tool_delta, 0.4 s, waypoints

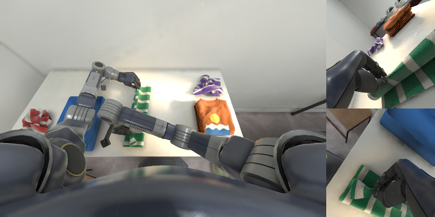R -192 576 156, 45 89 -3, -89 45 7, 0, tips 15 31 124, 21 47 124, 4 45 124, -13 47 122, -27 49 109. L -168 575 463, 43 90 8, -90 42 11, 0, tips 16 -39 125, 21 -54 126, 5 -50 127, -13 -47 122, -28 -49 109. Base. Head 0 62. Camera 646, 0 88 47, 100 0 0

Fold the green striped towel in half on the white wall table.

R500504503500500500499t505536484i498481490m501491495r500501500 L500505503501501501500t504461479i498524488m500514492r500500500l500500500 B500500500
